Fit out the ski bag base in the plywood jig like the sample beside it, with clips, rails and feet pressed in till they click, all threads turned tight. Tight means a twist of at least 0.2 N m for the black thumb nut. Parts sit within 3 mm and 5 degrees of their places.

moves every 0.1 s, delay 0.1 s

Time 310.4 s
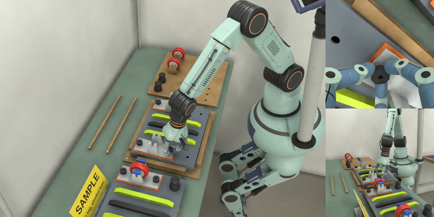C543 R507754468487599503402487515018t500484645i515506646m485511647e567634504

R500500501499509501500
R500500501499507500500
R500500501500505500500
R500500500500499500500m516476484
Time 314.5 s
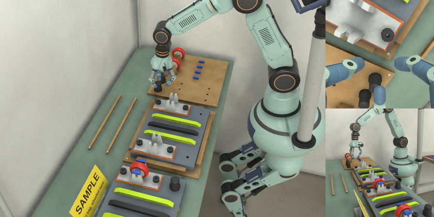C543 R495735552496600499405497531046t500469646i527515646m473515646e571627536

R493517553501501498500
R495519540
R497519527
R498514513500500500500
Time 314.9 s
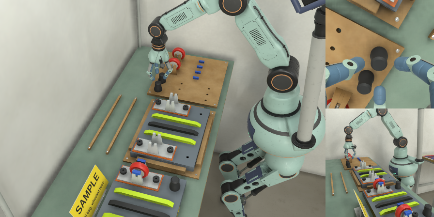C543 R493743573499600499405499532046t500469646i527515646m473515646e563634545

R499510504
R500509501
R500509500
R500506499
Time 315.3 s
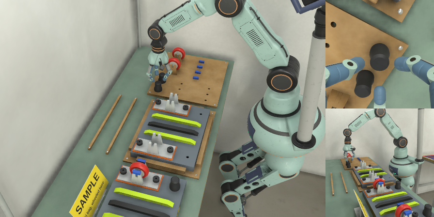C543 R492748575499600499405499532046t500469646i527515646m473515646e560637548

hold
hold
R500508500
R500516500500501500500
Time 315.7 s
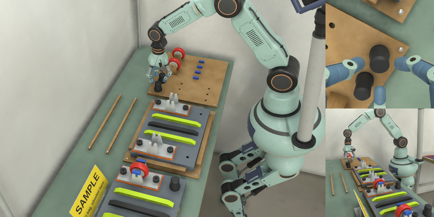C543 R492749575499600499405499532046t500469646i527515646m473515646e560638548

R500520500500501499500
R500519500
R500515500
R500508500
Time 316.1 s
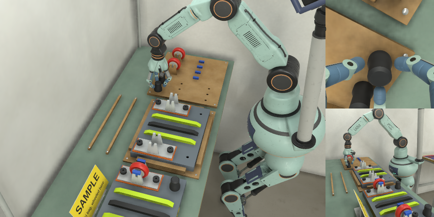C543 R492757575500600499406500533046t500469646i527515646m473515646e556641549

hold
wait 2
Rt500505500i496498500m504498500
hold
Rt500505500i496498500m504498500
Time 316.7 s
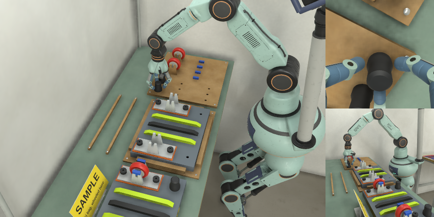C543 R492759575500600499406500533044t500470646i526515646m474515646e555642549

Rt500505500i496498500m504498500
Rt500504500i496498500m504498500
Rt500504500i496498500m504498500
Rt500505500i496497500m504497500
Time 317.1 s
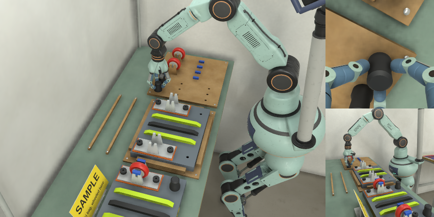C543 R492759575500600499406500533032t500477646i521512646m479512647e555642549

Rt500501500i500499500m500499500
Rt500515493i481489489m519489489
Rt500529482i464479472m536479472
Rt500538472i456475456m544475456
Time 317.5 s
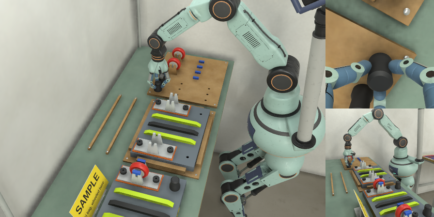C543 R492759575500600499406500533026t500479646i518511646m482511646e556642549

Ri457475458m543475457
R500497500t500536474
R500490500t500535475
R501483498
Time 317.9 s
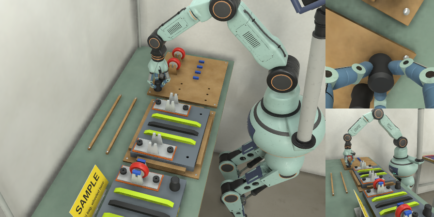C543 R492758575500600499406500533024t500481645i518511645m482511645e556642549

R504477496
R511470489
R521464478
R530462469
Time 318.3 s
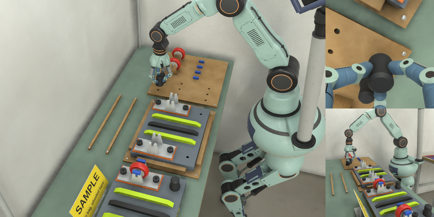C543 R496746571500600499406500533024t500481645i518511645m482511645e561636547

R535466464
R539470460
R541476458
R542482457
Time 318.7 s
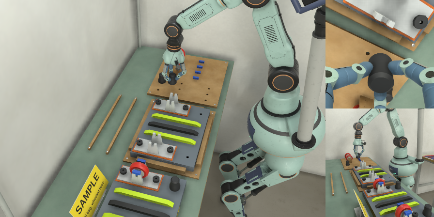C543 R512732555499600500406499533024t500481645i518511645m482511645e579623537

R543488456
R542497456
R540507459
R535517465
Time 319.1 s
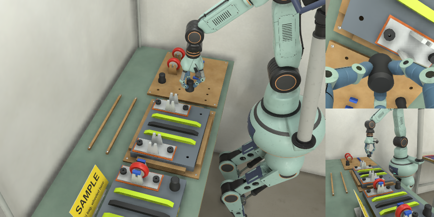C543 R530729536499600500406499533024t500481645i518511645m482511645e598615530

R527527473500500500500
R518533481
R509534489
R503528496i457476458
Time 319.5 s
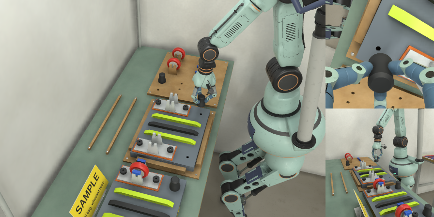C543 R541741526499600501406499533024t500481645i518511645m482511645e601615529

R502521499
R501512500499500500500
hold
hold
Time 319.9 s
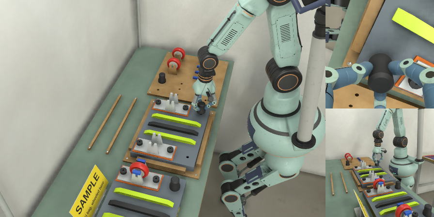C543 R541749525500600500406500533024t500481645i517511645m482511645e593617529

hold
R500501499
R501502499501499501500
R501503499
R500505500
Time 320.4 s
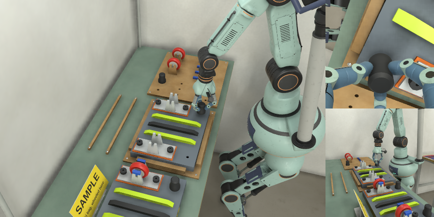C543 R541749525499600500406499533024t500481645i517511645m482511645e593617529

R500506500
R500505500
R500504500
R500503500
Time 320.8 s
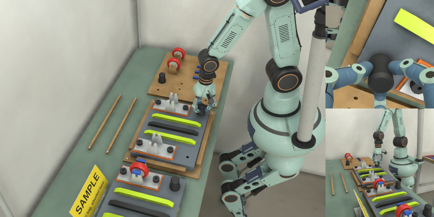C543 R541751525499600501405499533024t500481645i517511645m482511645e591617529

R500502500
R500501500
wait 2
R500501500
R500504500
R500506500
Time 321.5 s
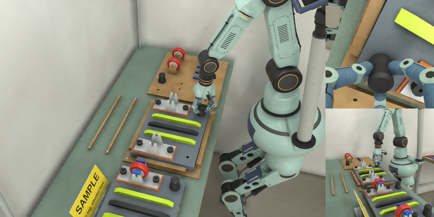C543 R541753525499600501405498533024t500481645i517511645m482511645e590618529

R500508500
R500510500t500534477i457476459
R500512500t500535475i458475459m543475459
R500513500
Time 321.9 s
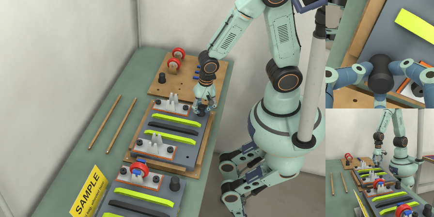C543 R541753525498600501405498533024t500482644i517511645m482511645e590618529

R500515500
R500517500
R499500500
hold
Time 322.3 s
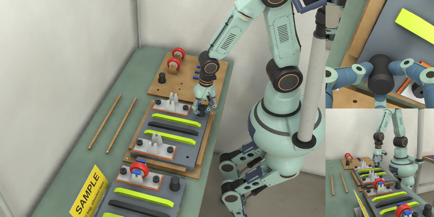C543 R541753525498600501406498533024t500482644i517511644m482512645e589618529

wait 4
R500500500
hold
hold
hold
Rt500528483i465479473m535479472
Rt500510495i486492493m514492493
Rt500499500i501500500m499500500
Rt500497500i502501500m498501500
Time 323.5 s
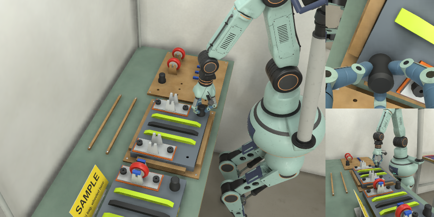C543 R541753525499600501405498533025t500481644i518511645m482511645e590618529

Rt500496500i503502500m497502500
Rt500492501i506503501m494503501
Rt500492502i507504501m493503501
Ri505502501m496502501
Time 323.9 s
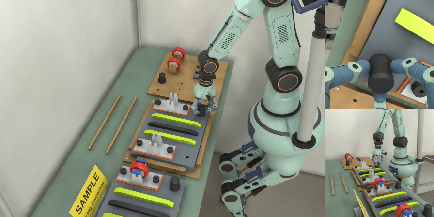C543 R541753525499600501405498533035t500475645i522513646m478513646e590618529

hold
hold
R500495500t500499500
R500489500
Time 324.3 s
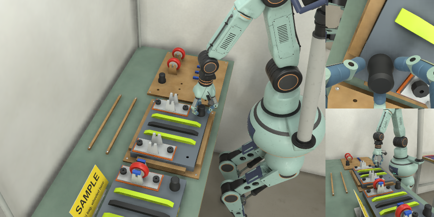C543 R541753525499600501405498533045t500470647i526515647m474515647e590618529

R500483500
R500480500
R500484501
R498490503
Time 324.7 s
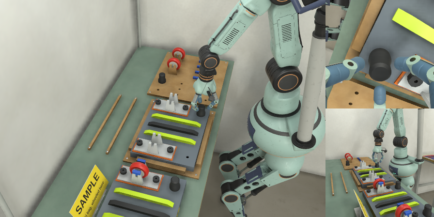C543 R541746525498600501405498532045t500469647i526515647m473515647e596616529

R492490511
R485487521
R477488535
R470490546
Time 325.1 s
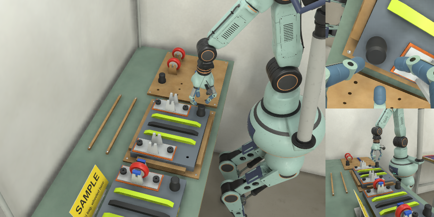C543 R538741530498600500405498532045t500469647i526515647m474515647e599615530

R467494551
R466497553
R465499553
R465501553500500500500
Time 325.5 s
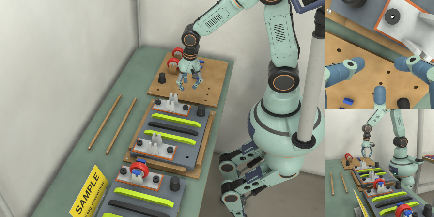C543 R524738551499600500405499532045t500469647i526515647m474515647e588619534

R465504553
R466507552501501500500
R466511552
R468514549501500500500
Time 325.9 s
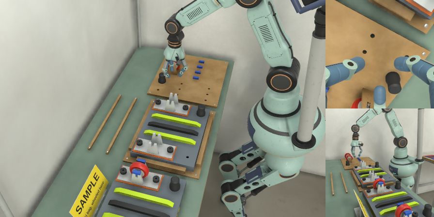C543 R509739574499600499406500533045t500469647i526515647m474515647e574627544

R475516538
R484516524
R492512511
R497507504
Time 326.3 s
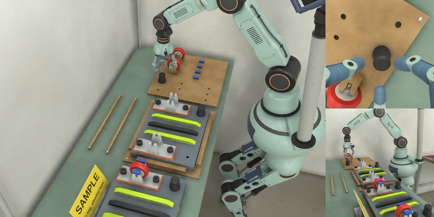C543 R498745591500600499406500533045t500469647i526515647m474515647e562637554

R499508501
R500509500500500500500
R500507499
hold
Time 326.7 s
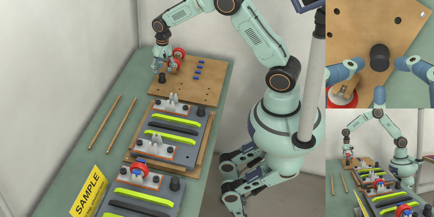C543 R497749592500600499406500533045t500469647i526515647m474515647e561639555

hold
hold
R500507500
R500515500
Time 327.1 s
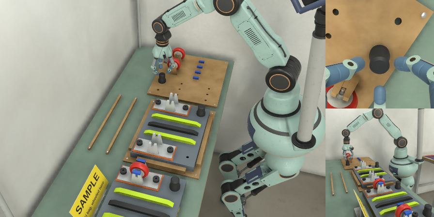C543 R497749592499600500406500533045t500469647i526515647m474515647e560640555

R500520500
R500519501
R501514500
R501507500
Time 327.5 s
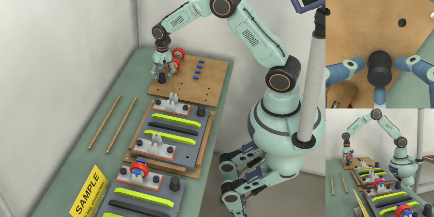C543 R497758592500600499406500533045t500469647i526515647m474515647e558643557

hold
R500501500
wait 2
Rt500505500i496498500m504497500
hold
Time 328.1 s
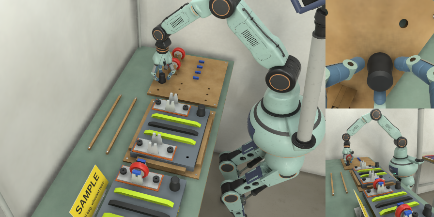C543 R497759592499600500406500533045t500469647i526515647m474515647e557644557

Rt500505500i496498500m505497500
Rt500505500i496498500m505497500
Rt500505500i496498500m505498500
Rt500505500i496497500m505497500
